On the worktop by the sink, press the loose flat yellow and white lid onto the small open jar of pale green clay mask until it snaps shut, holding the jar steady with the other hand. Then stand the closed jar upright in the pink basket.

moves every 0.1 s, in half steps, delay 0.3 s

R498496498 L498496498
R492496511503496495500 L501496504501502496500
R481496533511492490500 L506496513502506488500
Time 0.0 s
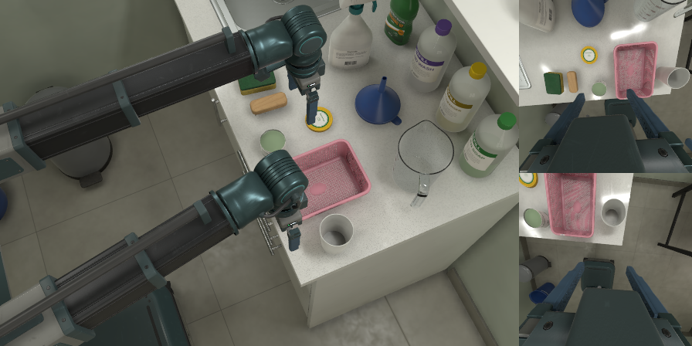C567 R495757324500600500537500407080e474694310 L506757391499600500537500407080e483694381

R470494552516488485500 L508494521503508479500
R466490564519484479500 L510490527504510475500
R463486571520482476500 L513488528504512473500
R461482573520482476500 L515484528506512473500
R463478573520482474500 L515482528506510473500
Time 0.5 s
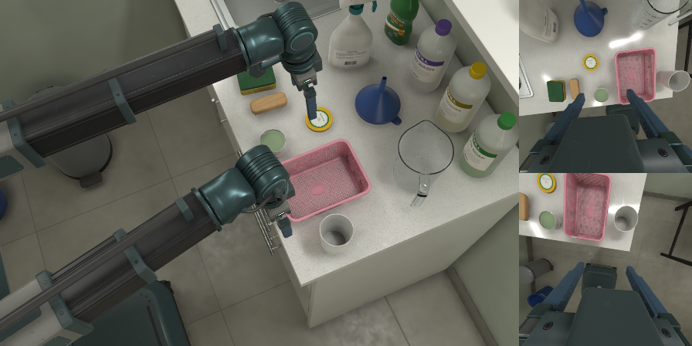C567 R490756334510599510545505411080e464694313 L508756396512599501531497405080e478694384

R463474573518482473500 L513478530506510473500
R461470571518482473500 L513476530508510472500
R461468571518482473500 L513472528508512472500
R463464571518484473500 L513470528510512472500
R463460573518484473500 L513468528510510474500
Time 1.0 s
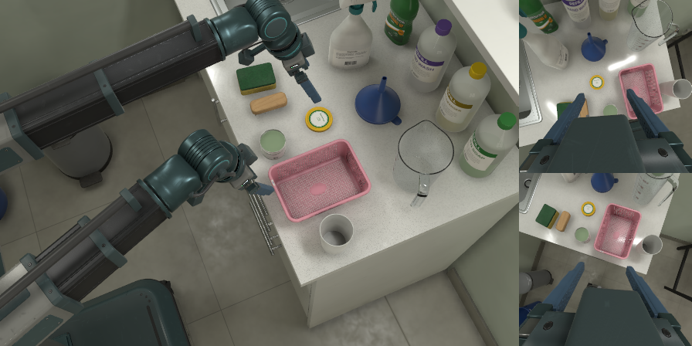C567 R480751354529591530561506421080e444694318 L513752404537593504520496402080e467694389

R468462562514486475500 L512470524508508476500
R473470547511490480500 L509474519505506481500
R482480527506494489500 L506482509504504489500
R493490509503498495500
hold
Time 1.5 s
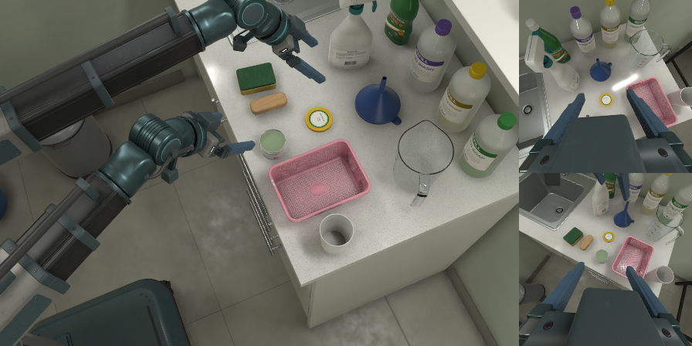C567 R471742372544577546572501431080e429694323 L516745411557582506511499401080e459694394

hold
R498496498
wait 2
R497496496 L497496496
L497496494500500498500
R497496496
L498496498
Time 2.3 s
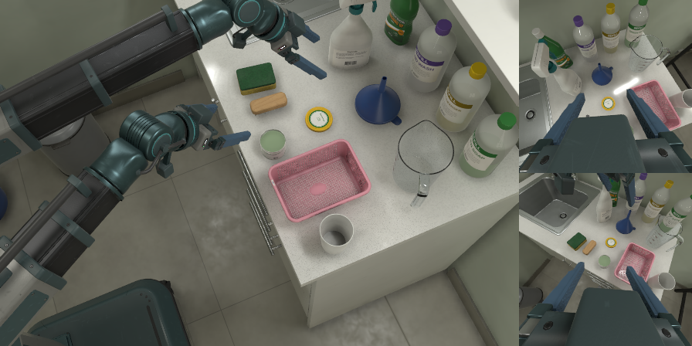C567 R471741374545575548573500431080e427694324 L517745412558581506510500401080e459694394

hold
hold
R498500498 L498500498
R498510498e500512500 L498510498e502512500
R498520498e500524500 L498520498e502524500
R500528498e500532500 L500530498e502532500
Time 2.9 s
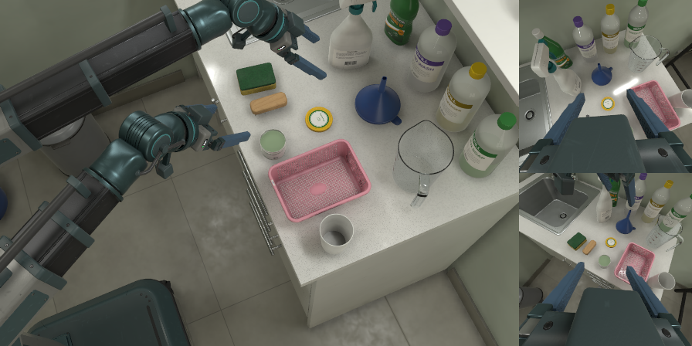C567 R471741373545575548573500431080e427694323 L517745411559581506510500401080e458694394

R500536498e500538500 L500538498e502538500
R498546498e502544502 L497546496500500500500e504544499
R498552498e505544505 L497552496e508544501
R498554498e505544505 L498554498e508544501
R499548496502500498500e502544502 L500548498e504544501
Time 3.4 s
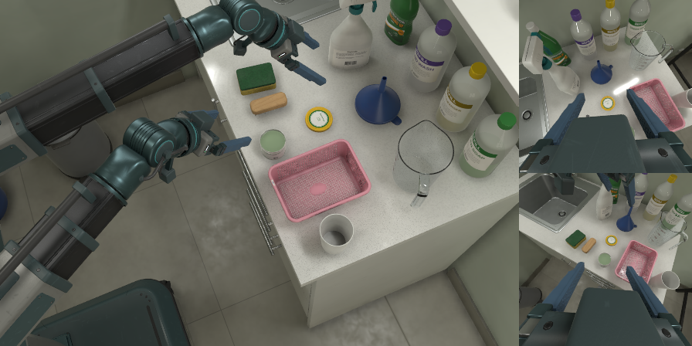C567 R471749373545575548573500431080e428703324 L517753411559581506510500401080e458703394

R497548496e500544500 L500548498e502544500
R497548496e500544500 L498546498e502544500
R498546498e500544502 L498546498e502544500
R500550498e502544502 L498550498e504544501
R498550498e503544504 L498550498e504544501
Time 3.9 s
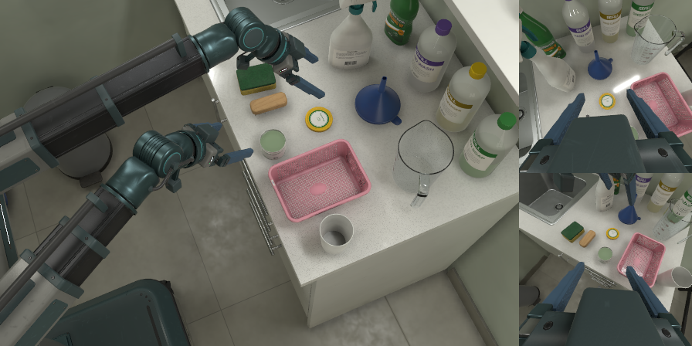C567 R470763373544577547573500431080e428716324 L517766411557582506510500401080e459716394

R498548498e502544502 L500550498e504544499
R498548498e500544502 L500548498e502544500
R500546498e502544502 L498546498e500544500
R500546498e500544500 L498546498e500544500
R498548498e502544502 L498548498e502544500
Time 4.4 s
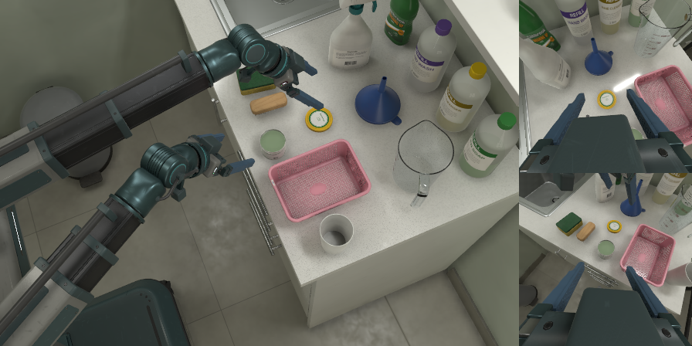C567 R470775373544577547573500431080e428728324 L517779411557582506510500401080e459728394

R498548498e502544502 L500548498e504544501
R498548498e502544502 L500548498e502544500
R500548498e502544502 L498548498e502544500
R500546498e502544502 L498546498e500544500
R498548498e500544502 L498548498e502544500
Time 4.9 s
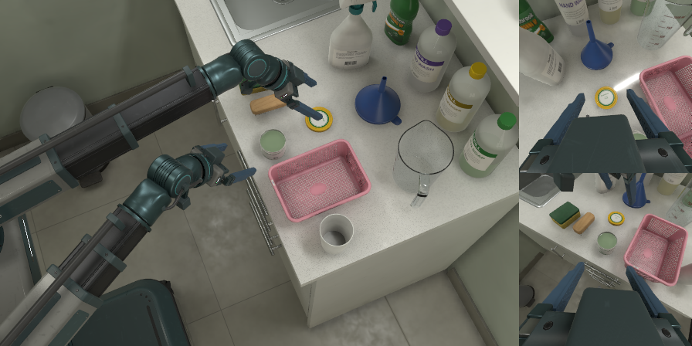C567 R470788373544577547573500431080e428741324 L517791411557582506510500401080e459741394

R498544498e500544500 L498544498e500544500
R498536498e497544496 L500538498e496544499
R500526498e497534496 L500526498e496534499
R500514498e500518500 L498514498e498518500
hold
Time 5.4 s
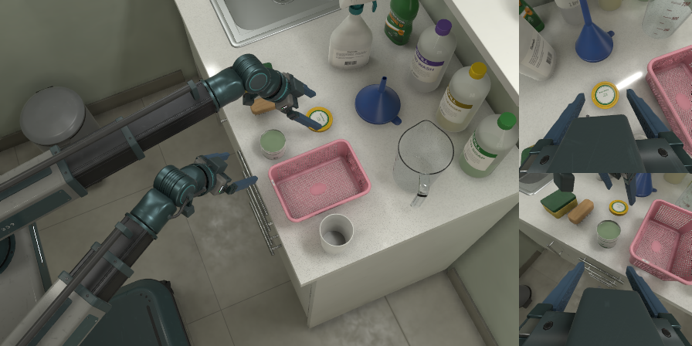C567 R470801373545576547573500431080e427753323 L517804411558581506510500401080e459753394

hold
R498496498
hold
hold
L509508503499500508500
L515518506499500516500
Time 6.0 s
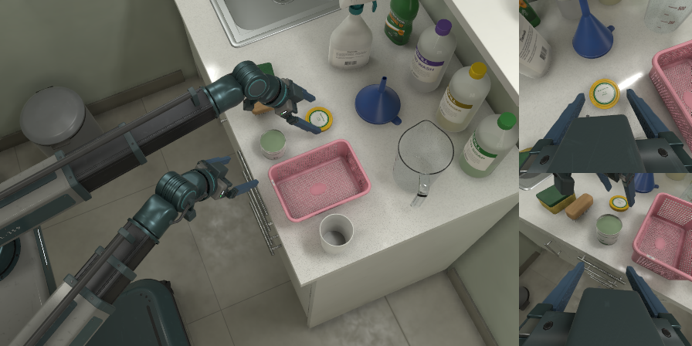C567 R470803373545575548573500431080e427755323 L516806411559581506510500401080e458755394

L515522504499500520500
L508522501498500523500
L504518497497500521500
L502512498498498514500
L500504498499500508500
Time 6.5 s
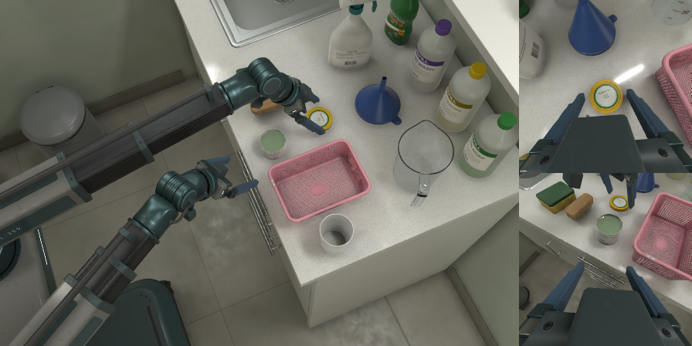C567 R470803373545575548573500431080e427755323 L519812412544590505510500401080e469755396

L500498500500500502500
hold
L498496498500500500488
hold
hold
hold
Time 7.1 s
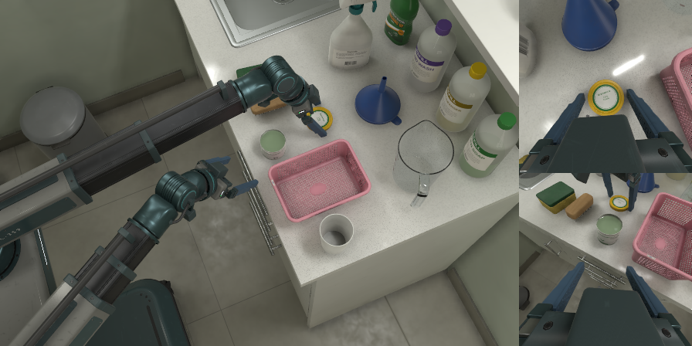C567 R470803373545575548573500431080e427755323 L520813412540592504511500401080e473755397

L500496498500500500495
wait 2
R500492498 L498492498
R498480498e500484500 L498478498e498484498
R498464498e500468500 L498464498e500468498
R498456498e500462500 L498456498e500462500
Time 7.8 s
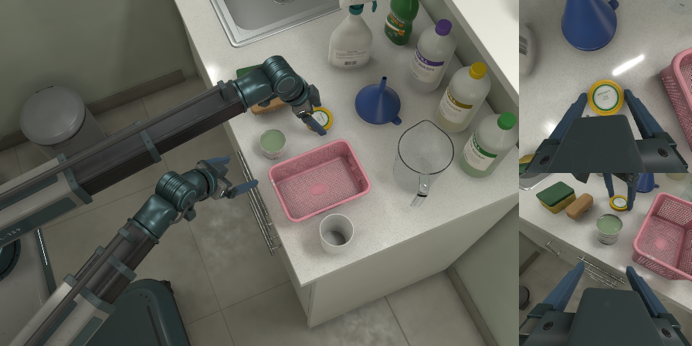C567 R471803373545575548573500431080e427755323 L520813412539592504511500401070e473755397

R500462498e500466500 L500462498e500466500
R500478498e500482500 L500476498e500482500
hold
hold
hold
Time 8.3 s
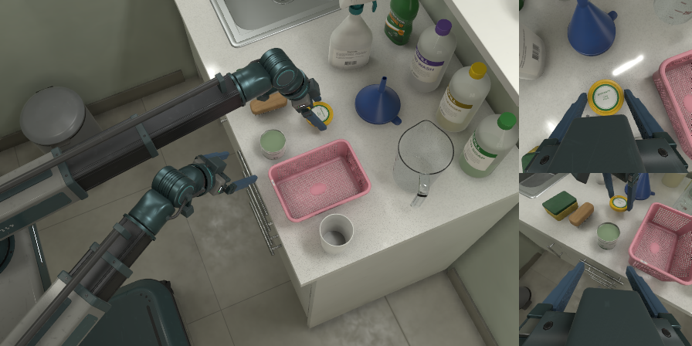C567 R470795373545575548573500431080e427747323 L520805412539592504511500401070e473747397

hold
L491490493501504492500
L482482489501508484500
L468470481502510475500
L459462472501514469500
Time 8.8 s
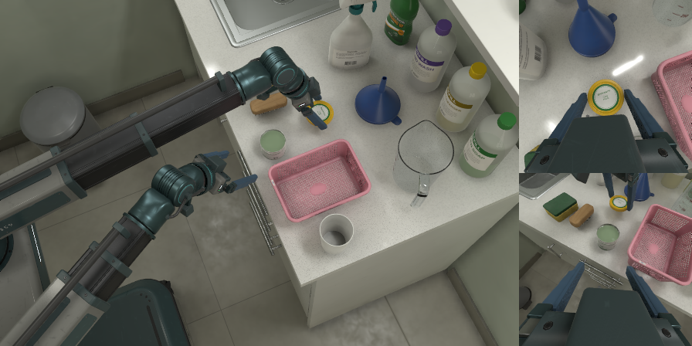C567 R471795373545575548573500431080e427747323 L519804411543590503509500400070e471747396

L445462462501522471500
L432468454500528478500
L420480446500532488500
L416494443502534498500
L429500449500530502500
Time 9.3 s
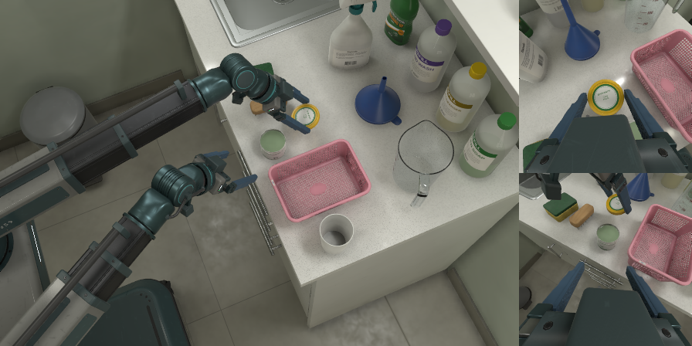C567 R470795373545575548573500431080e427747323 L507797404561579495492500400070e447747392

L449502464501522504500
L475502482
L491500493500504502500
hold
hold
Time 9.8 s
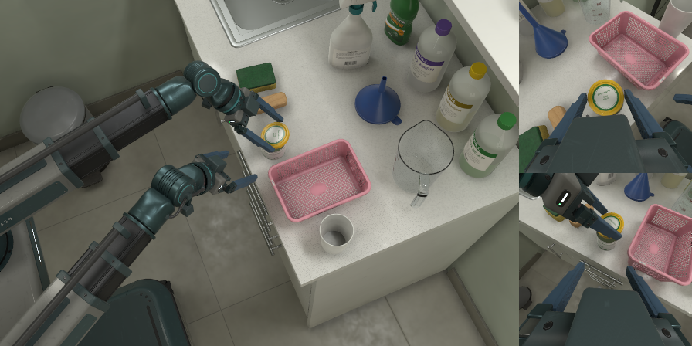C567 R471795373545575548573500431080e427747323 L491797393559579482470501405070e434747389

hold
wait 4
L493504497501500504500
L489510498502500510500
L491510497502500510500
L496508499504500510500
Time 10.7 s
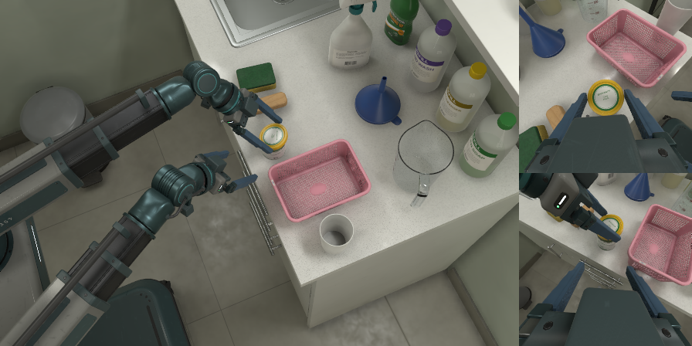C567 R471795373545575548573500431080e427747323 L491797393557580482470500405070e434747389

L502506498
L503502495503500504500
L505500495500500502500
L505498495
L504500497500500502500
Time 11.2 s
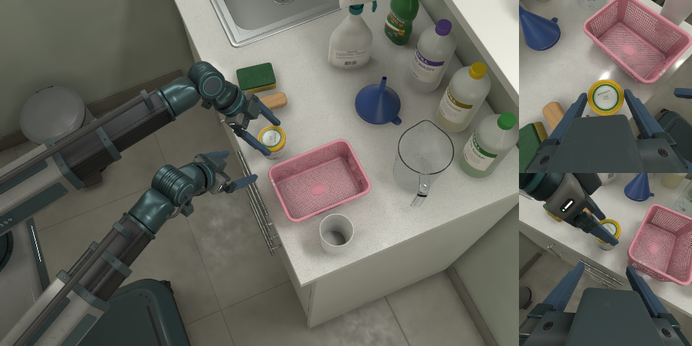C567 R471795373545575548573500431080e427747323 L490800393552584484470500405070e437747388

L502502498503500504500
L500504498503500506500
L498504498
L496500499500500502500
hold
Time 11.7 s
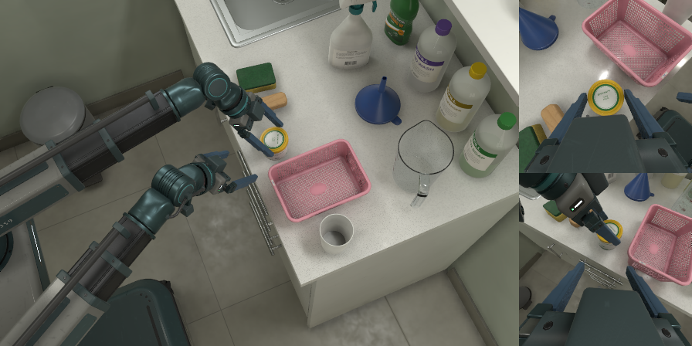C567 R471795373545575548573500431080e427747323 L492801392549586484470500405070e440747388

hold
hold
L500498498500500500510
hold
hold
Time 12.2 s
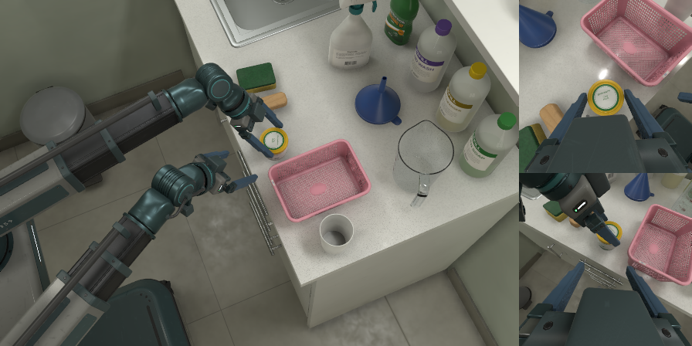C567 R471795373545575548573500431080e427747323 L491802392548587485470500405070e440747388

hold
hold
hold
L498494498499504496500
L496488501497508492500
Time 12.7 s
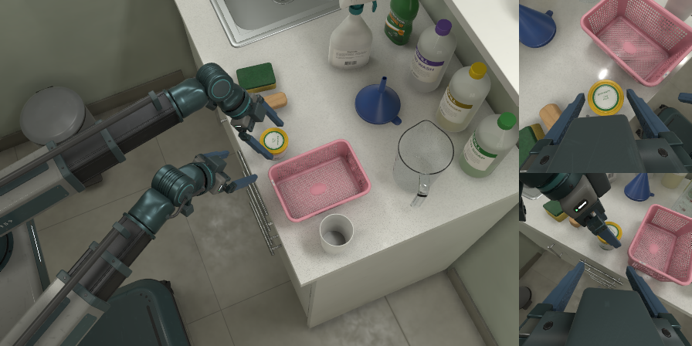C567 R471795373545575548573500431080e427747323 L491802392547587485470500405080e440747388

L494482501494514487500
L494474499491522483500
R498498502500502500500 L496472499489530484500
R501498506500508500500 L498474498490532486500
R504498513500514500500 L498478498490534489460
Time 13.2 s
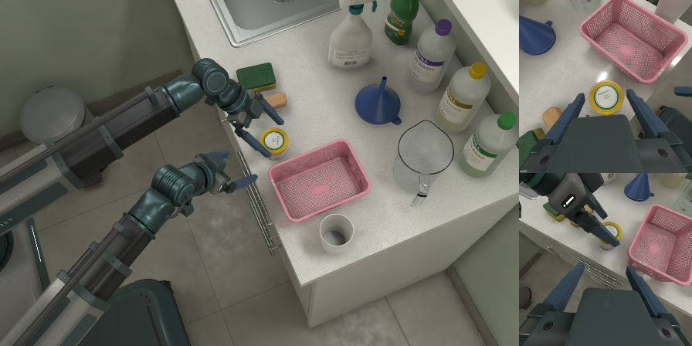C567 R471795373545575548573500431080e427747323 L491799392552582476460499409080e437747393

R505498517500520500500 L497480496491536493460
R506498521500524500500 L500482498491536493460
R508496523500526498500 L498480498491534493500
R508496523500524498500 L497478496489534494500
R508494521502524498500 L499474494489534492460
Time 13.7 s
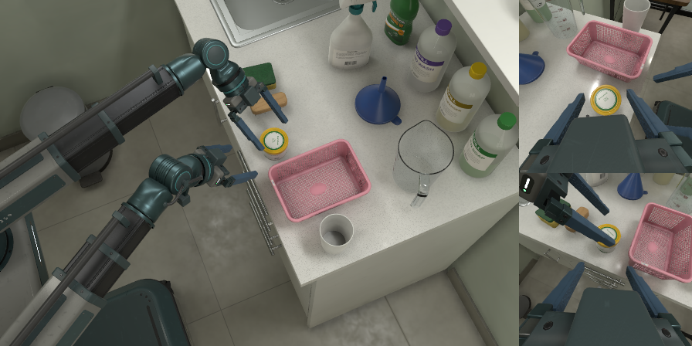C567 R472795377551576540562500421080e426747331 L490793392548573452432496427080e441747406

R508492521502524498500 L499472496487534492460
R510492523501524496500 L499470496486534490462
R516492526503524495500 L499466496486532488500
R527490526503522495500 L499462496484530486500
R532490523502518498500 L499464496486526488500
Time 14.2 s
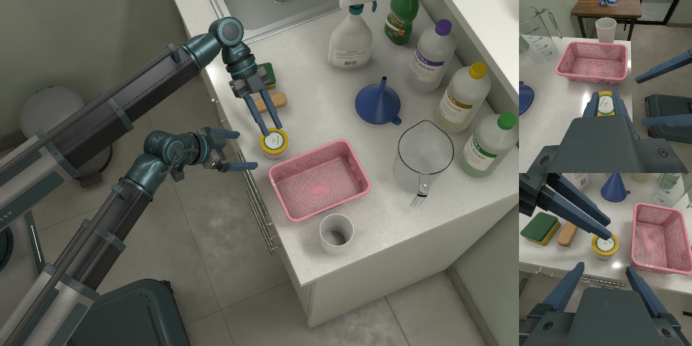C567 R475794384561574528542499409080e424747345 L490787392534563430412495453009e450747418

R533492515 L499470496489520492500
R524494508502502500500 L499478494491512493500
R510496500 L499488496495506497500
hold
hold
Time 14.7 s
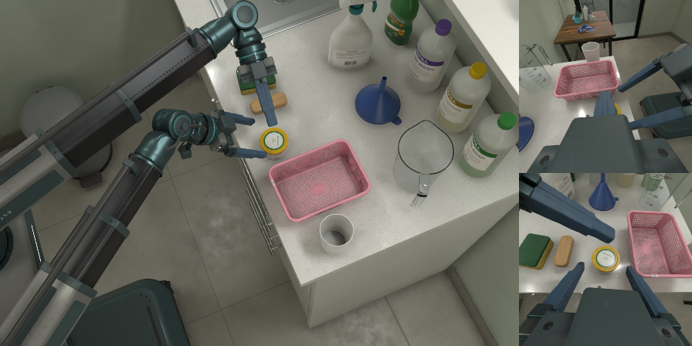C567 R482793390566573521530500405080e429747355 L491780392524551417404500472000e457747426

hold
hold
R500496498
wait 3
R499500496 L497500496
R499514496e500518502 L497514496e500518500
R500530498e500534502 L500530498e500534500
R500544498e503542504 L500544498e502542500
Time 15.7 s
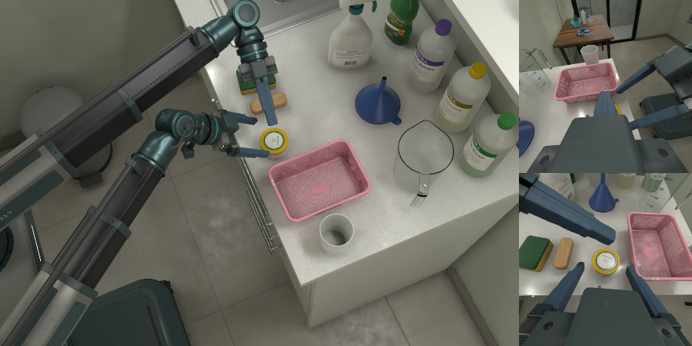C567 R483793390566572521530500405080e430748355 L490780392523551417404500473000e457748426

R500552498e505544503 L500552498e502544498
R498552498500500498500e505544503 L498552498e501544496
R498544498e500544502 L498544498e500544500
R498532498e496542499 L500530498e499542504
L499512496
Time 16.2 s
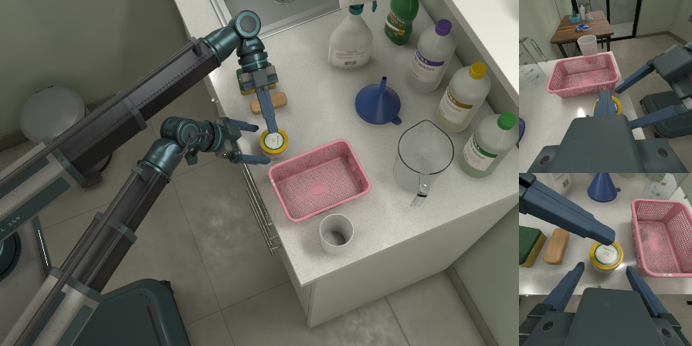C567 R483806390565574520530500405080e430759355 L490793392523552418404500473000e457759426

R500500498
hold
hold
hold
R508502499500500502494 L500500498502500500500
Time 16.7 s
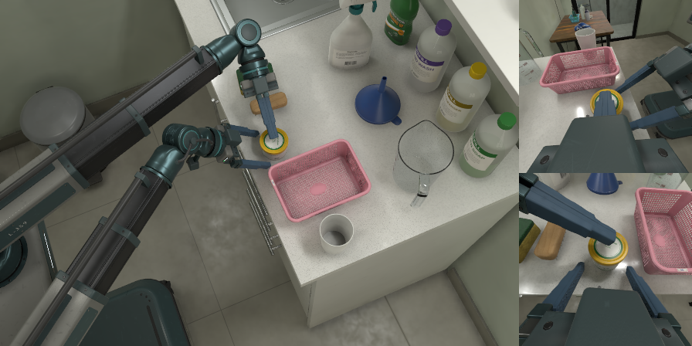C567 R483809390566572521530500405080e430764355 L490796391523551417404500473000e457764426

R516506501499500506500 L500504498504500501500
R521508503497500509500 L500506498504500501500
R519506503497500507500 L500504498504500501500
R515504504499500506500 L500502498504500499500
R511502502 L500502498
R504500499
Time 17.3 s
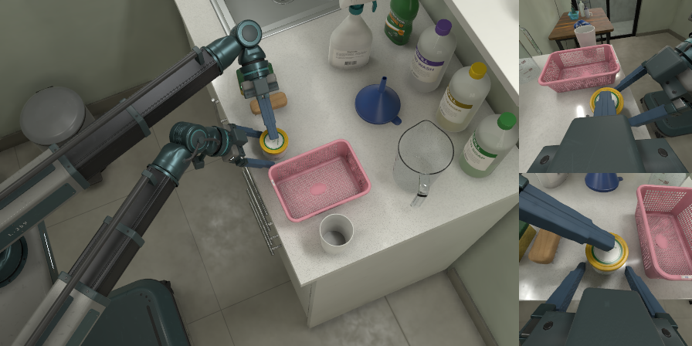C567 R487812391562576520530500405074e435764357 L491798392523553418404500473000e458764425

hold
R499498496500500500483 L498496498500500500500
R500498498
hold
hold
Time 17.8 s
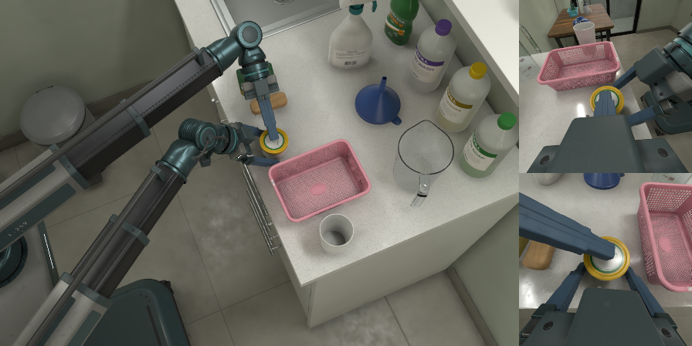C567 R489812391561577519530500405074e438764358 L491798392523554419404500473000e458764425

hold
hold
R498496498500500500496
hold
hold
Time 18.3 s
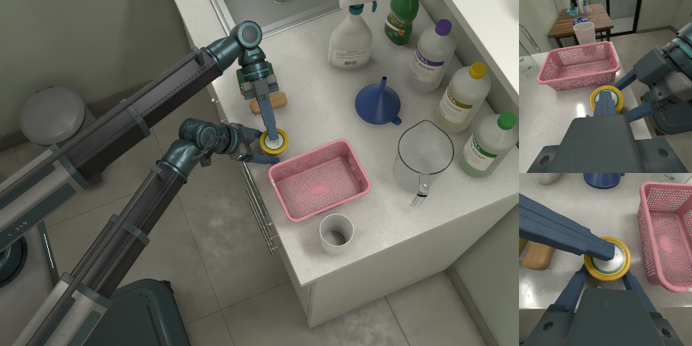C567 R489812391561577519530500405059e438764358 L491798392523554419404500473000e457764425

R499496496
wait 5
L499496496
hold
hold
L500496498
hold
hold
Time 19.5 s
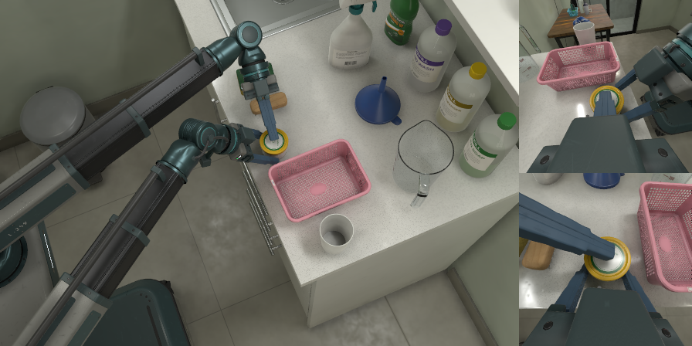C567 R489812391561577519530500405059e438764358 L491798392523554419404500473000e457764425

L500500498502500502500
L500504498504500501500
L499506496504500501500
L497506496504500501500
L498508498506500501500
L500510500506498501500
L500510500
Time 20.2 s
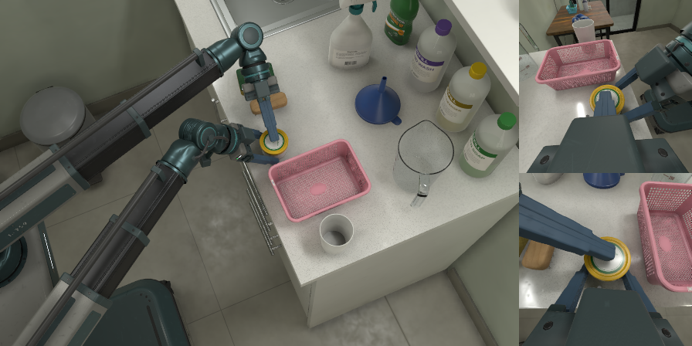C567 R489812391560577519530500405059e438764358 L491799391522556420404500473000e458764424

hold
hold
L494494523496494501500
R500496498500500498521 L486480549489490498500
L479480568491488497500
R498496498 L474490579498488498500
